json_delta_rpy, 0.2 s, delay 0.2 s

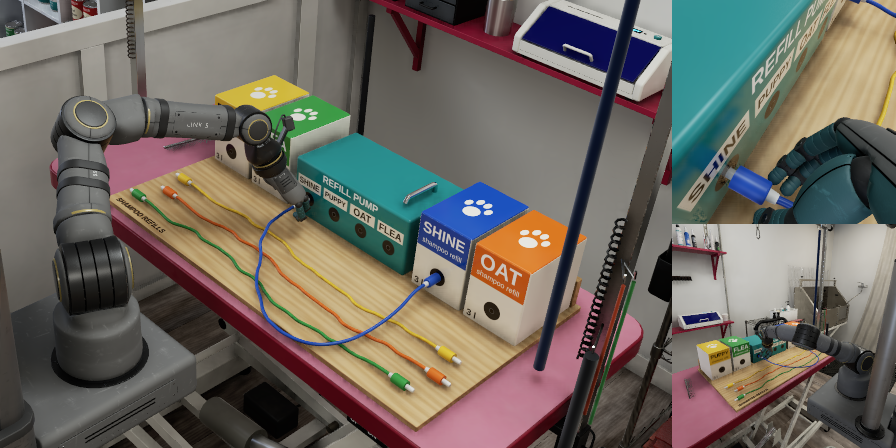R 576 100 897, 44 35 -82, -2 -91 -40, 21, tips 12 22 104, 17 55 105, 3 56 105. Base. Camera -536 -992 1889, 63 55 -55, 69 -72 7

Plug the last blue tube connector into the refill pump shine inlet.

{"arm": {"position": {"x": 1.8, "y": 0.3, "z": 0.2}, "grip": 0.16, "thumb": {"thumb_x": 0.6, "thumb_y": 5.6, "thumb_z": 0.0}, "index": {"index_x": 0.0, "index_y": -5.9, "index_z": 0.0}, "middle": {"middle_x": 0.0, "middle_y": -5.1, "middle_z": 0.0}}}
